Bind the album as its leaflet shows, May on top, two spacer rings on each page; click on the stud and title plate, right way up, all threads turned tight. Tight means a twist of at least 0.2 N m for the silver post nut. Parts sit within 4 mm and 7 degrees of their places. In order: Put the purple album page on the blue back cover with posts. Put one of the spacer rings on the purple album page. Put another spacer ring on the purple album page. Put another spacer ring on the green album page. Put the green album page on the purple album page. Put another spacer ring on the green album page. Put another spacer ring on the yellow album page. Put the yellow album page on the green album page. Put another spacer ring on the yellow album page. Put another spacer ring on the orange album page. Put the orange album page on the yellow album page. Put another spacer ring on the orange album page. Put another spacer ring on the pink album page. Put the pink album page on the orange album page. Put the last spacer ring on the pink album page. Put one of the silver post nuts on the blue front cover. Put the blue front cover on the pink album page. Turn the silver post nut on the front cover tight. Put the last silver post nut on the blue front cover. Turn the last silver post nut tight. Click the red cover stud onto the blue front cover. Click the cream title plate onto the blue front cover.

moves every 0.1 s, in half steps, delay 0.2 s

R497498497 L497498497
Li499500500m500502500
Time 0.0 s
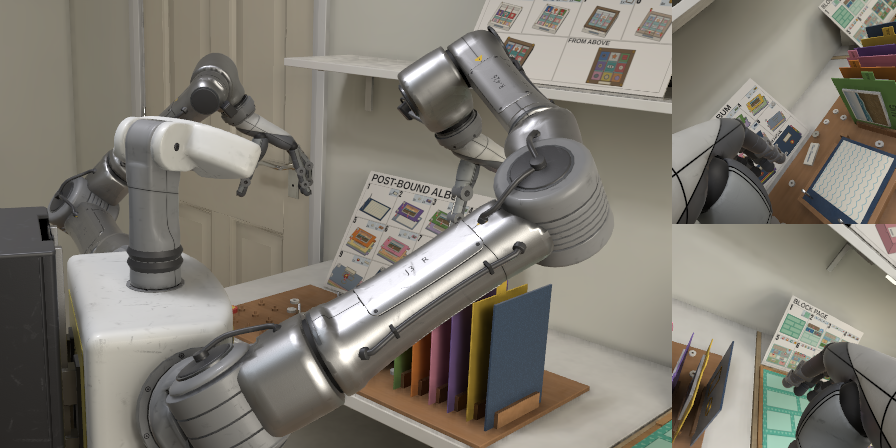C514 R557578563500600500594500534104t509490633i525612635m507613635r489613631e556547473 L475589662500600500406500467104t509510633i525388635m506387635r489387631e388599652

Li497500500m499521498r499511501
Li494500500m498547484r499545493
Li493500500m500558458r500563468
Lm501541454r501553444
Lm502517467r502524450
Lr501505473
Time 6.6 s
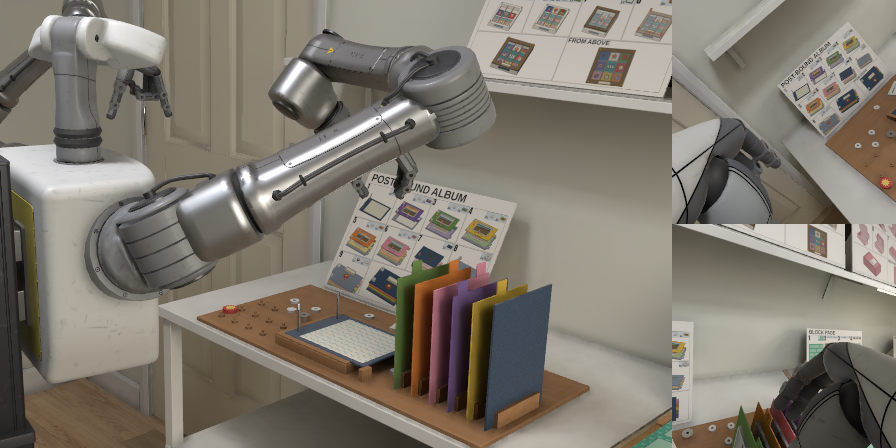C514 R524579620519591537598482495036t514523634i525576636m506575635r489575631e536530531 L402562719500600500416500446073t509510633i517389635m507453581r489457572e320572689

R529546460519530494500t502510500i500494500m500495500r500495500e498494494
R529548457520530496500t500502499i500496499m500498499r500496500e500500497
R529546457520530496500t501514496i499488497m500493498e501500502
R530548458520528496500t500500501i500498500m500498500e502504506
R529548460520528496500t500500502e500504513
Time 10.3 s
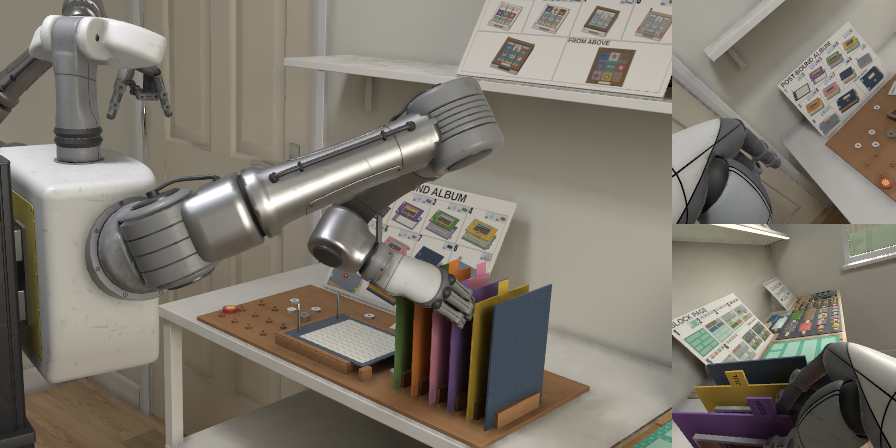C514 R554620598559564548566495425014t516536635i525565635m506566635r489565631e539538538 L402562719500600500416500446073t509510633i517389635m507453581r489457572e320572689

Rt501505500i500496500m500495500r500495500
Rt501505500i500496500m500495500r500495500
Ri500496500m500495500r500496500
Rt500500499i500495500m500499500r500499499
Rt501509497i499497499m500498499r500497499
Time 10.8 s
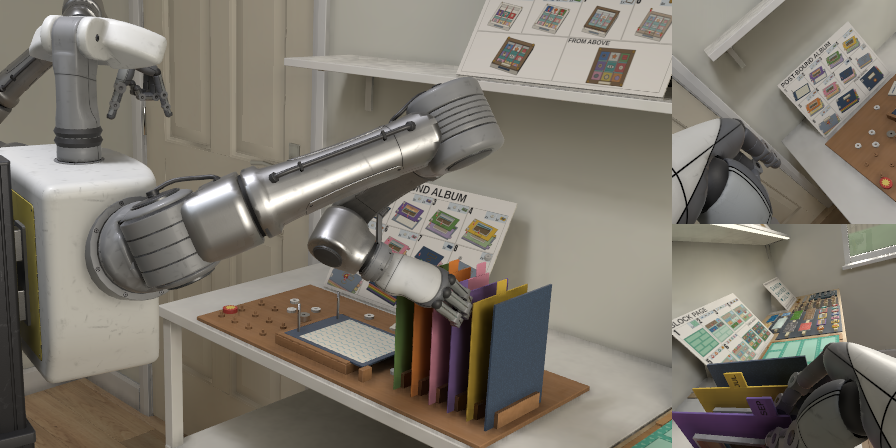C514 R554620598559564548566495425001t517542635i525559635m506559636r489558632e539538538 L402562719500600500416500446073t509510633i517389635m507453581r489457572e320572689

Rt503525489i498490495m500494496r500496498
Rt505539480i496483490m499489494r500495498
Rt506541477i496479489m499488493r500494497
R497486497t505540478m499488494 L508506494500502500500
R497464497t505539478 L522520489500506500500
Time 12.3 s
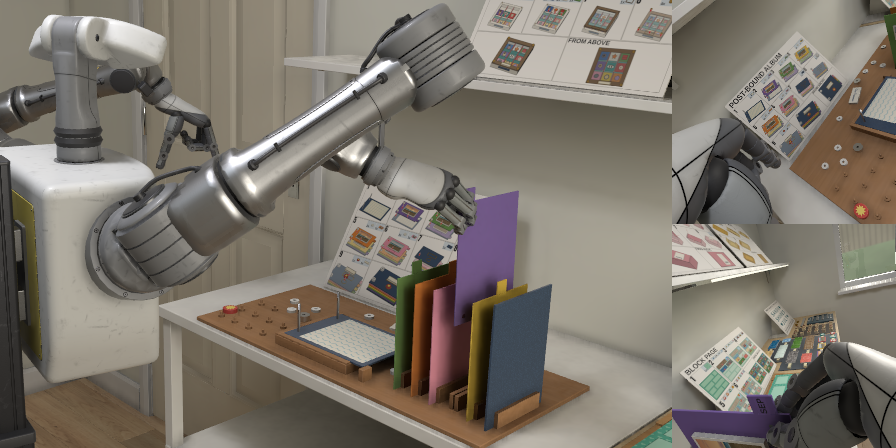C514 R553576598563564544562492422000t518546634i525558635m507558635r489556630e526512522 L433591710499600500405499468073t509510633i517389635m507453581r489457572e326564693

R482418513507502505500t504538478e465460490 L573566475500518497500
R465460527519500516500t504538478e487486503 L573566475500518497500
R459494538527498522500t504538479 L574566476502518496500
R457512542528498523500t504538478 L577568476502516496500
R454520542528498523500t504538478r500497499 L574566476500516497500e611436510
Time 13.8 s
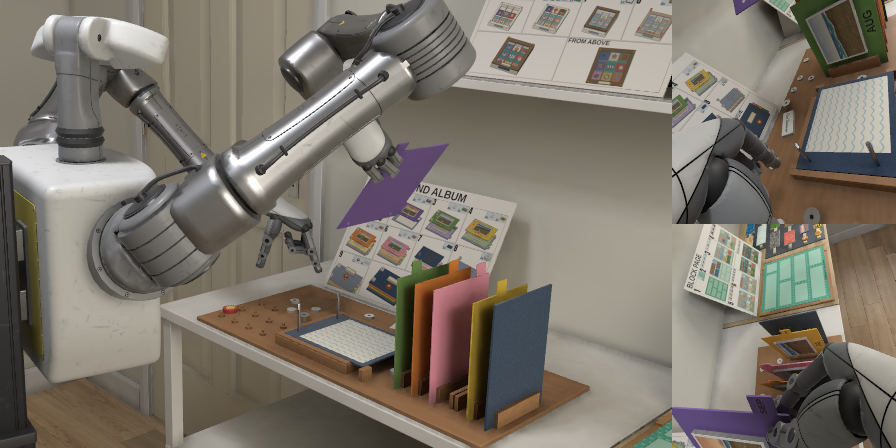C514 R522568629529550581548566442000t518546634i525557635m510558635r489556631e528515530 L481635695499600500400499508073t509510633i517389635m507453581r489457572e384534699

R490598506527496522500t504538479m495485492
R496608498524496522500t504538479e542574491 L502498496
R498610494523496520500t504538478m503488493e539576488
R498610494521496519500t504539478m504489494r500501501e539584488
R496610495521496519500t504539478e539594488
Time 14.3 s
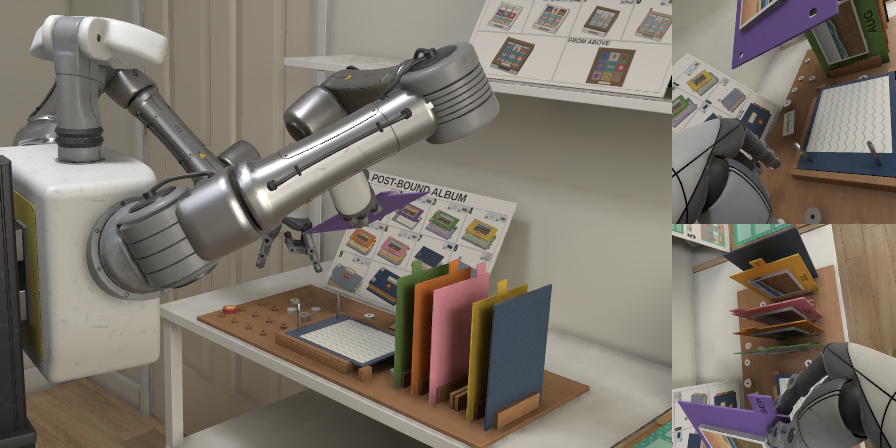C514 R517591634519534592533586462000t518545634i525558635m502556634r488553630e538532529 L481635695500600500400500507073t509510633i517389635m507453581r489457572e383535699

R496612495523498520500t504539478m501487493r500499500e536602487
R498612494523498520500t503538478r500497499e533608483
R498610494521496519500t503538478e527614477
R498602494520496517500t503539478e519612473
R498586494516498515500t503539478e510598478
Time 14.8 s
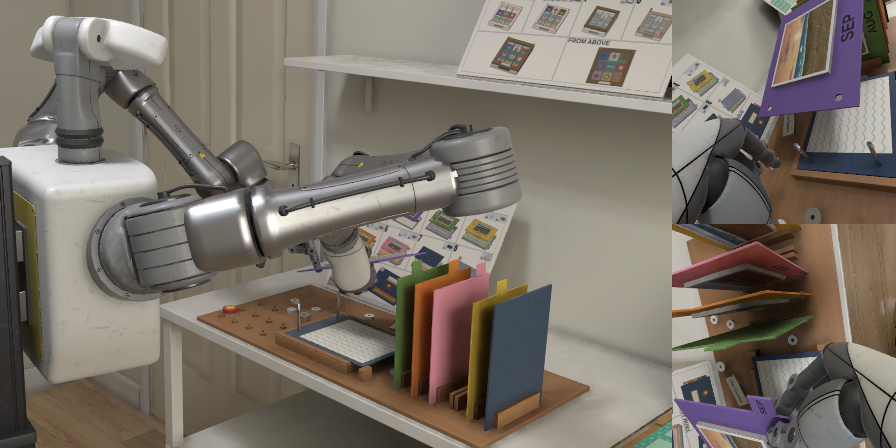C514 R517621635512517598518597481000t518545634i525557635m508558635r488555631e547559526 L481635695500600500400500507073t509510633i517389635m507453581r489457572e383535700

R496564495512500511500t503539478e505574478
R496538495508500506500t503539478e504546489
R496516495t503539478
R496504495t503539478
Rt503539478
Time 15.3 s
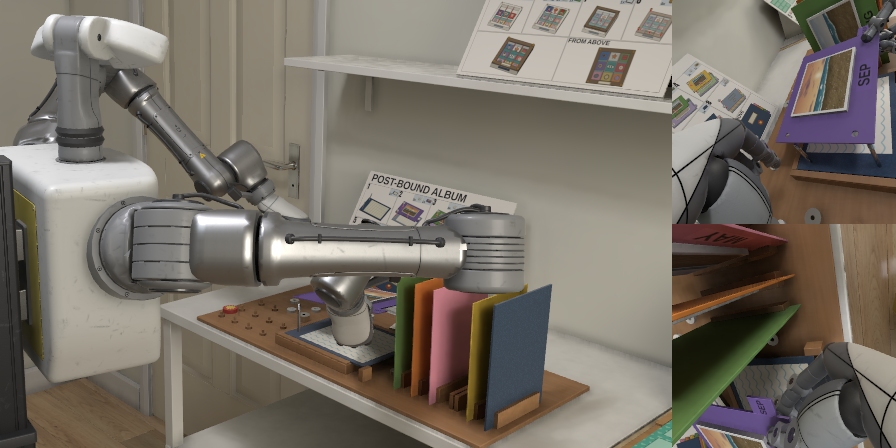C514 R517638635509507599508599493000t518545634i525557635m508558635r488554631e548576522 L481635695500600500400500507073t509510633i517389635m507453581r489457572e383535699

Rt503539478m497486492
Rt503539478
Rt503539478
Rt503539478m504488494r501500500 L497496497
Rt503539478i496478489
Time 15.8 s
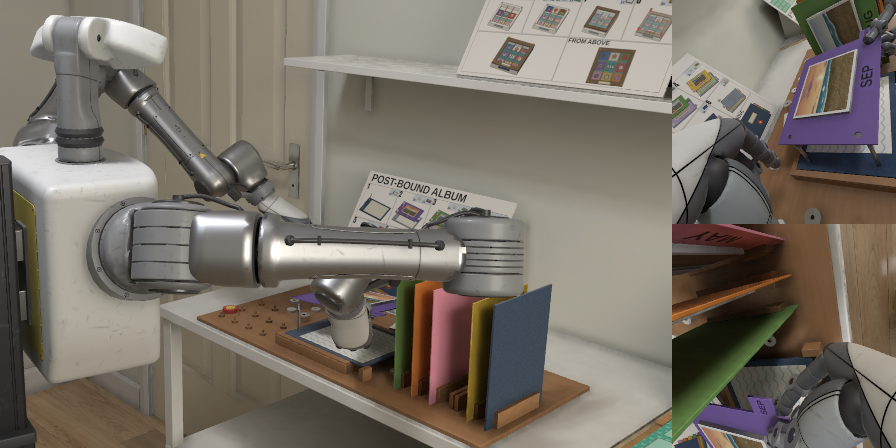C514 R516638635509507599508599493000t518545634i525558635m501556634r488553630e548576522 L481635695500600500400500507073t509510633i517389635m507453581r489457572e383535699

Rt503539478m503488493
Rt503538478
Rt502538478i497477488
R500500497503498500500t502538478
R499506498506496498500t502538478
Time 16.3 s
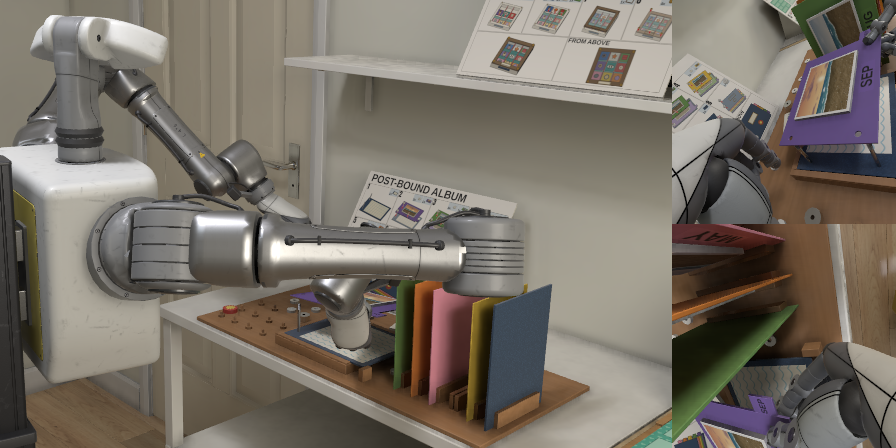C514 R516638635509507599508599493000t518545634i523558635m504557634r489554630e548576522 L481635695500600500400500507073t509510633i517389635m507453581r489457572e383534699

R499512498510494494500t502538478
R499514498512494492500t502538478
R499512496510494494500t502538478
R497506497t502538478
Rt501538478
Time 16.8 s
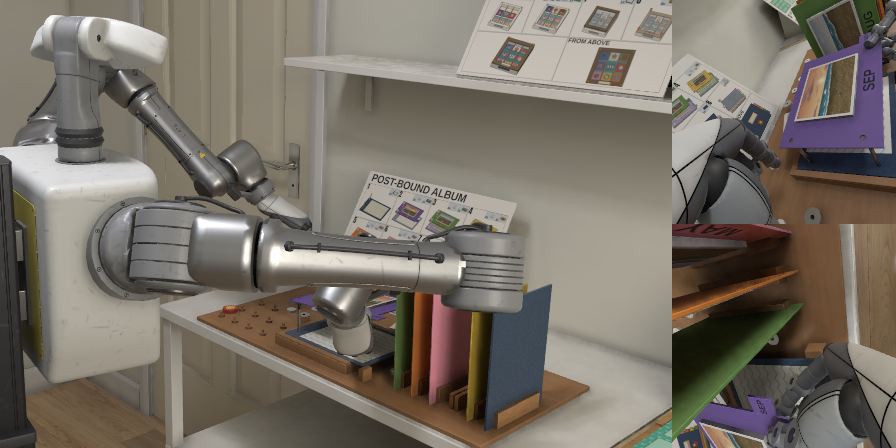C514 R516641635505500600512599500000t518545634i525558635m504557634r489554631e548583518 L481635695500600500400500507073t509510633i517389635m507453581r489457572e383534699

R499498498502500499500t501538478
Rt501538478
Rt501538478
R500500497t501538479
R500504497500500503500t501538479
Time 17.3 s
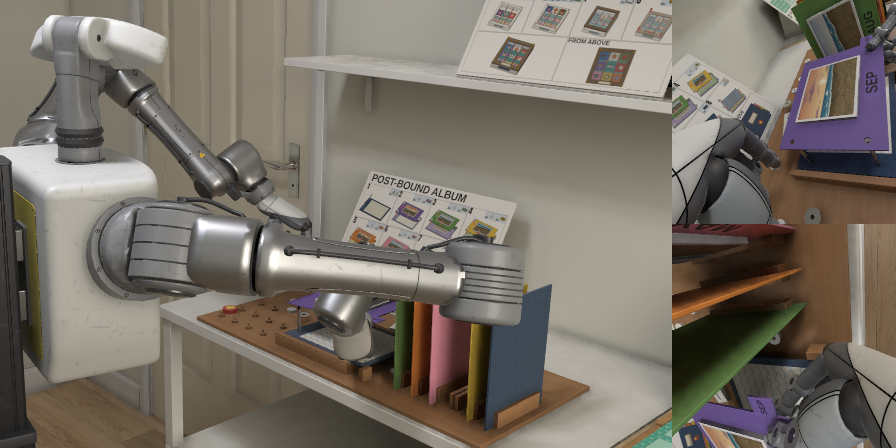C514 R516641635504498600513599502000t518545634i525558635m504557634r489554631e548584518 L481635695500600500400500507073t509510633i517389635m507453581r489457572e383534699

R502508499t501538479m501487493
R502510499500502503500t501539478
R502508499t501539479
R499504498t500539478m503487492r500501501
R496502495t500539478
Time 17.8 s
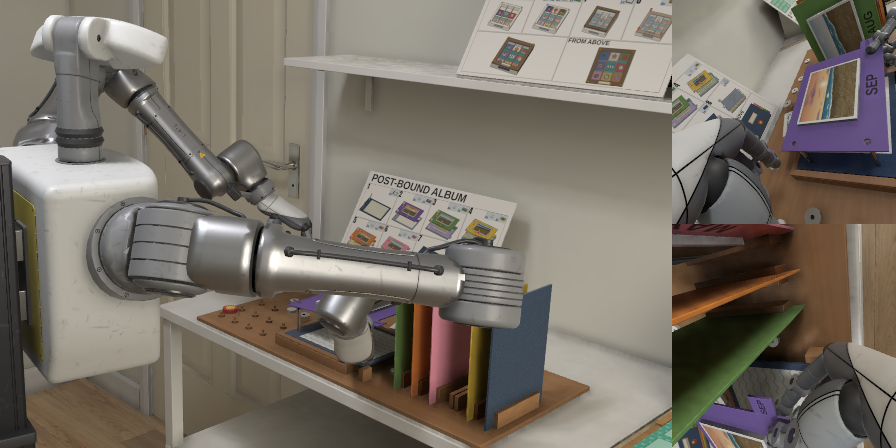C514 R516643635505498600511599501000t518545634i525558635m502557634r489553630e548585518 L481635695500600500400500507073t509510633i517389635m507453581r489457572e383534699

R495502494t500539478m502487493
R496502495t500539478m499488494r500499500
R497502497t500539478
R500504500t500539478
R498506501496500495500t500539478e498516504
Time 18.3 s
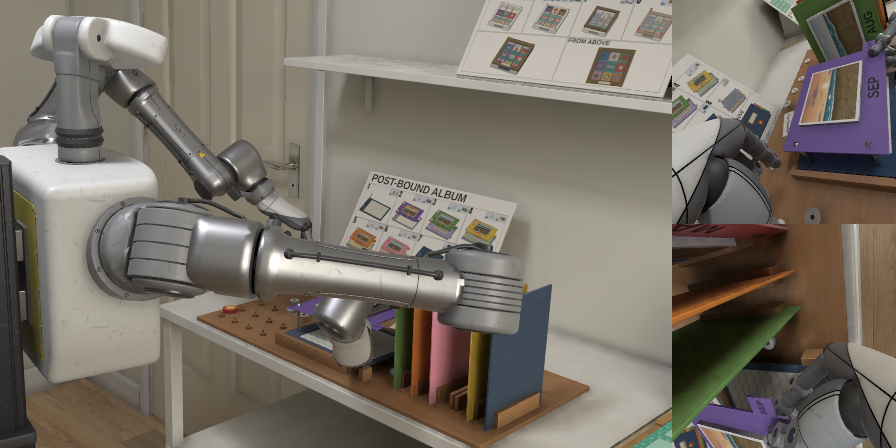C514 R516644635505498600511599501000t518545634i525557635m506557635r489554631e547586518 L481635695500600500400500507073t509510633i517389635m507453581r489457572e383534699

R498508501494500492500t500539478r500499500e499512508
R497512500491500489500t500539478e500504518
R497512500490500488500t500539478
R496510501491500489500t500539478r500499500
R497508503492500491500t499539478
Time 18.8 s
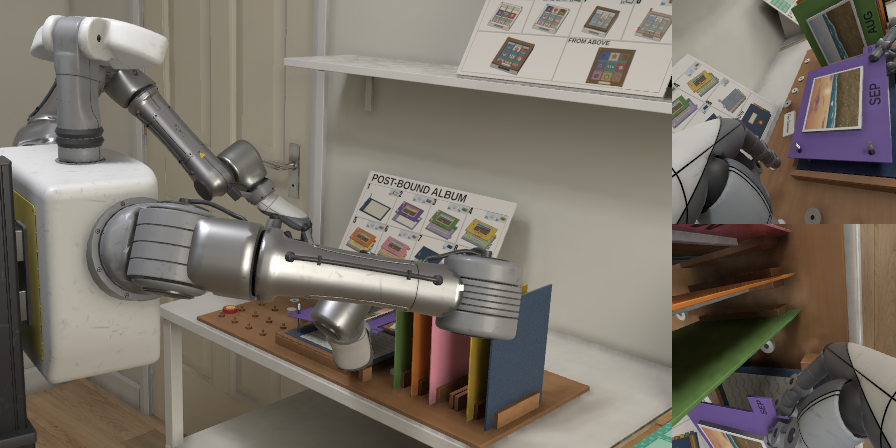C514 R516647635504504600517598495000t518545634i525557635m506557635r489554631e547588521 L481635695500600500400500507073t509510633i517389635m507453581r489457572e383534699

Rt499539478
Rt499539478
Rt499539478
Rt499539478r500498500
R497500497500500500500t499530485i497483492m500491495r500499500
R494500490t499511496i499494497m500497498
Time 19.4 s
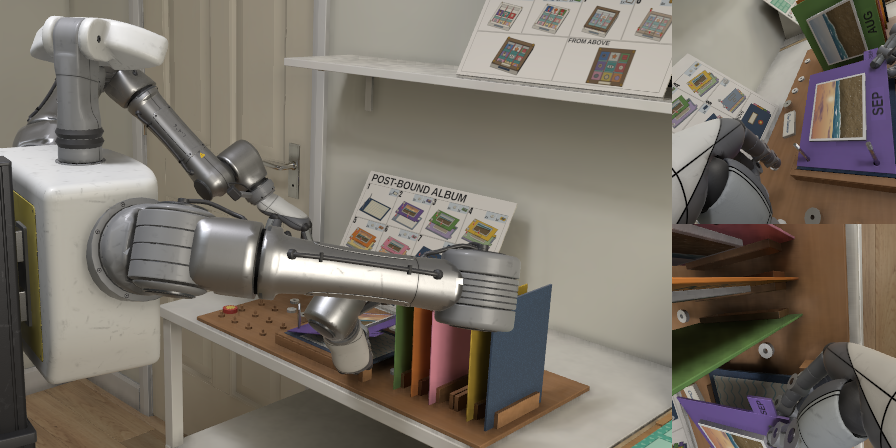C514 R515649636504509600522597491000t518545634i525557635m506557635r488554631e547588524 L481635695500600500400500507073t509510633i517389635m507453581r489457572e383534699

R490498482t500499500i499500500m500501500r500501500
R485500473i497502500
R480500464i499501500m500501500r500502500e499504483
R478496459497502497500t500500499i499501500 L499496496
R478490459493502495500t500498500i499502500m500503500r500504500
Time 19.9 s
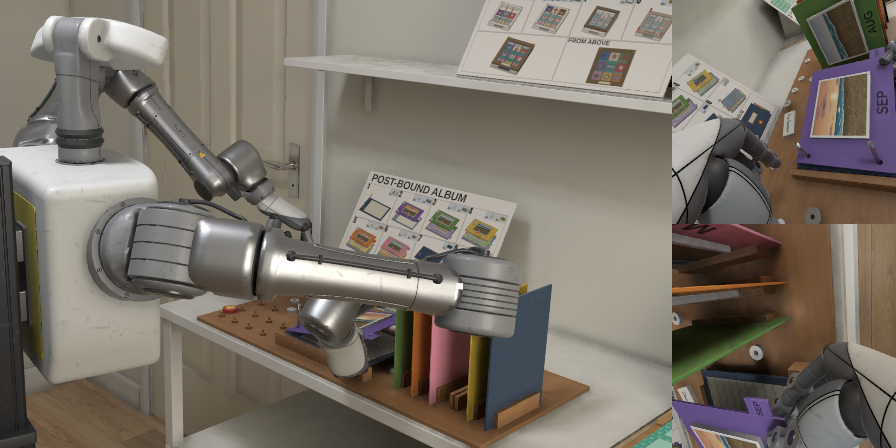C514 R512650631504509600523597490001t517543634i525560635m506559635r488555631e547589520 L481635695500600499400500507073t509510633i517389635m507453581r489457572e383534699

R490476469487502488500t499493500i500506500m500506500r500508500
R500462482480502480500r500509500
R505456488476504478500i500503500r500507500
R507454489475504477500e500432552
R507450489474504475500e496428554
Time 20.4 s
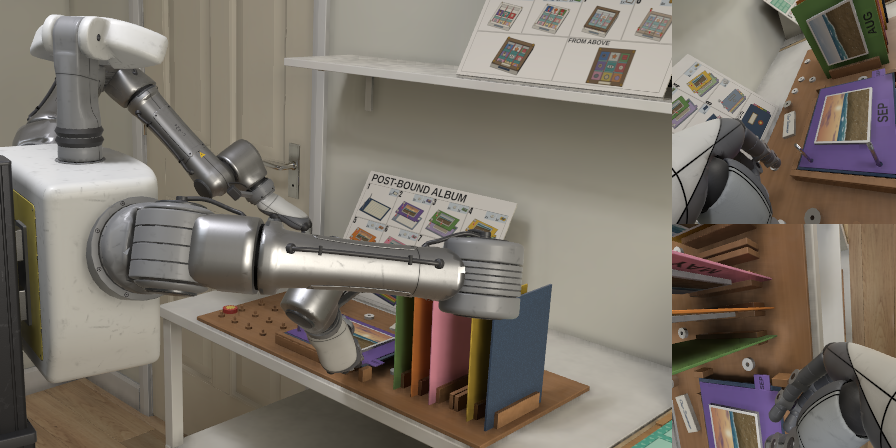C514 R511643623509522597534591476012t516537634i525565635m506565635r488564631e548580524 L481635695500600500400500507073t509510633i517389635m507453581r489457572e383534699

R507450486474504475500e490434553
R507450486474504475500e489434549
R507452489475506477500e484436553
R507452489475506477500e482440550
R505452488474504475500
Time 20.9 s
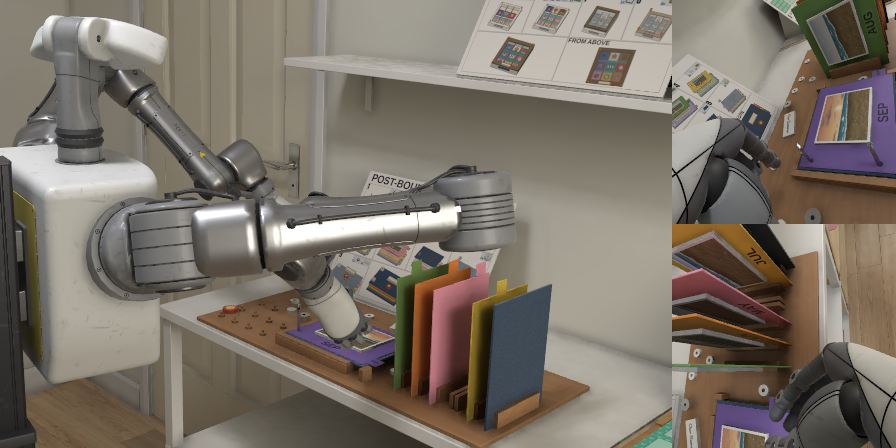C514 R513631619519542589552572454012t516536634i525565635m506565635r488566631e546561537 L481635695500600500400500507073t509510633i517389635m507453581r489457572e383534699

R505452488474504475500
R505452488474506475500
R507452489474506475500
R507454489474504475500
R508458491475504477500e461438541
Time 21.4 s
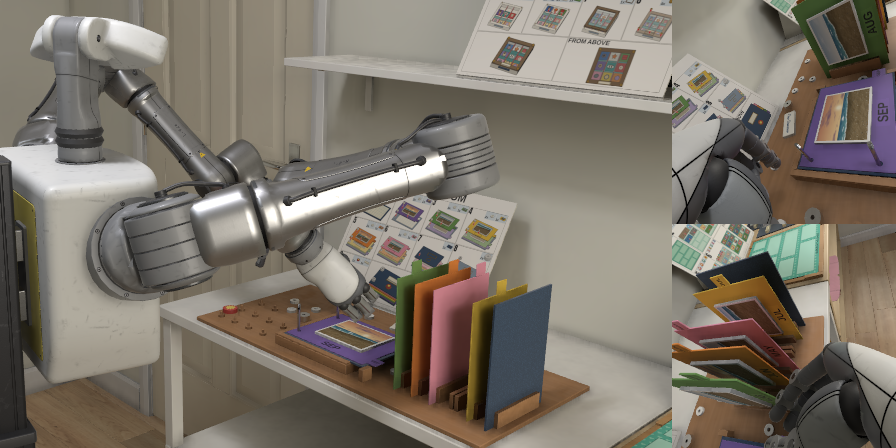C514 R515619615534557575563545437012t516536634i525565635m506565635r488566631e539546549 L481635695500600500400500507073t509510633i517389635m507453581r489457572e383534699

R511462491475506477500e454430545
R516474497474506475500e452440549
R523488502474504475500e451452550
R527498504478504477500e452464549
R528502505479504478500e457474548
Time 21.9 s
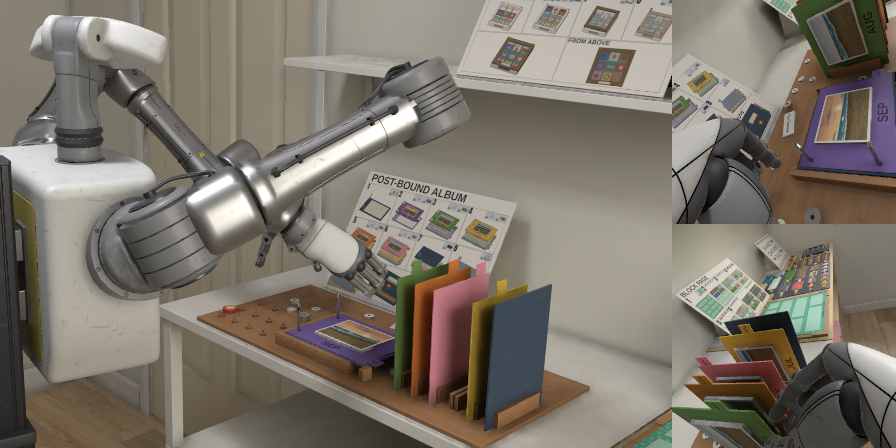C514 R520612614550564558567514427012t516536634i525565635m506565635r488566631e528530561 L481635695500600500400500507073t509510633i517389635m507453581r489457572e383534699

R524504503483504483500e464482541
R514504501488502489500e475490529
R507500499e488496513
hold
hold
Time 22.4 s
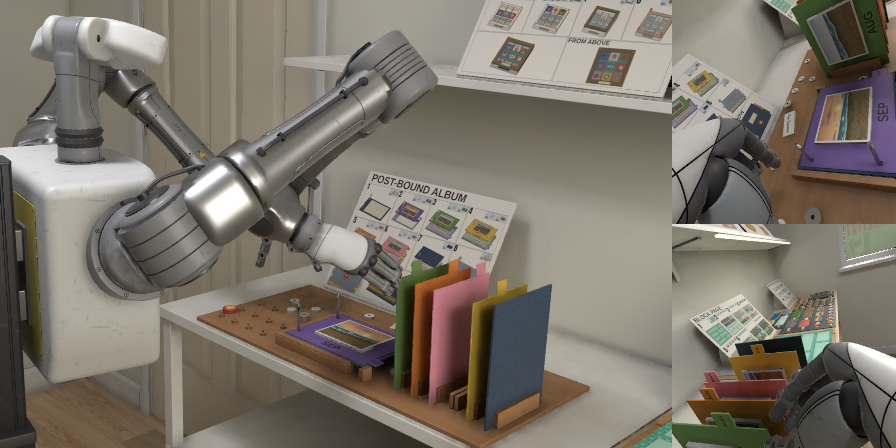C514 R526613615559564548567495426012t516536634i525565635m506565635r488566631e519526569 L481635695500600500400500507073t509510633i517389635m507453581r489457572e383534699

hold
R497482497e486478499
R499462498e471452491
R497448497e475450480
R499442496
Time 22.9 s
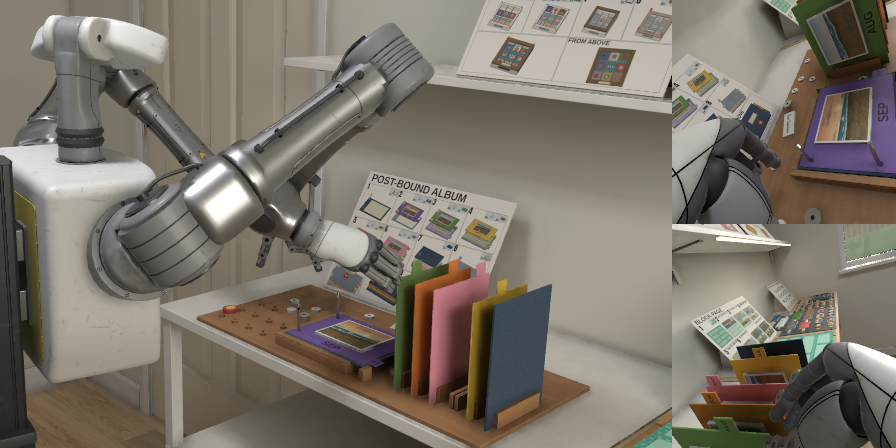C514 R526609615559564548566495425012t516536634i525565635m506565635r488566631e516520568 L481635695500600499400500507073t509510633i517389635m507453581r489457572e383534699

R500450497
R500464497
R502480499
hold
hold
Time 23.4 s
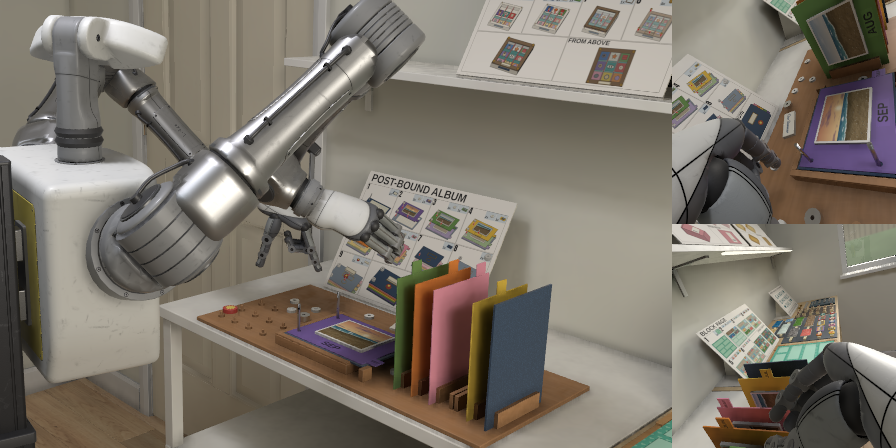C514 R526598615559565548566495425012t516536634i525565635m506565635r488566631e514512562 L481635695500600500400500507073t509510633i517389635m507453581r489457572e383534699

hold
R499498496
hold
R499498496
hold
R499498496
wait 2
B501499499
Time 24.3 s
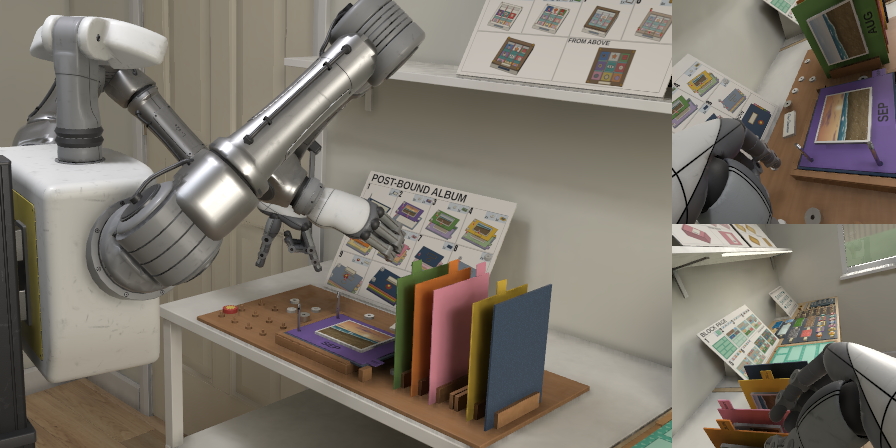C514 R526598615559564548566495425012t516536634i525565635m506565635r488566631e514512562 L481635695500600500400500507073t509510633i517389635m507453581r489457572e383534699

B505493494
B512481486
B520468477
B526459470
B528456467
R497498497500500500500 B526458469
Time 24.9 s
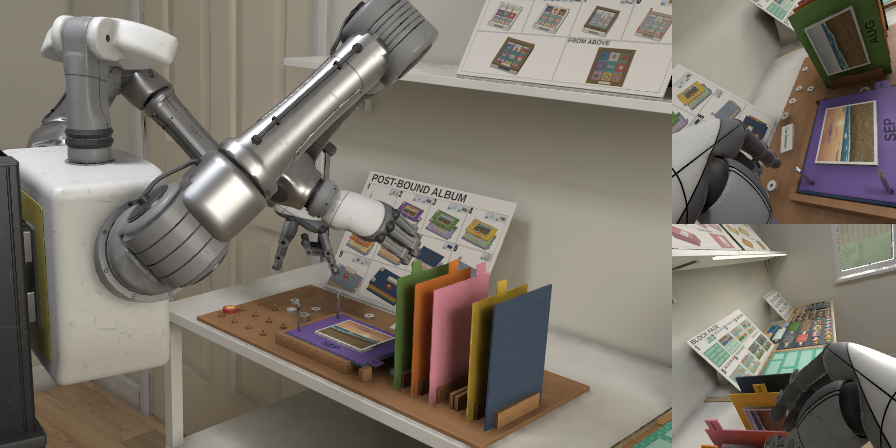C514 R539598603562564545562495422012t516536634i525565635m506565635r488566631e528512547 L498635686500600499401500513073t509510633i517389635m507453581r489457572e407534694

R487494503 B522465474
B515477482
hold
hold
hold
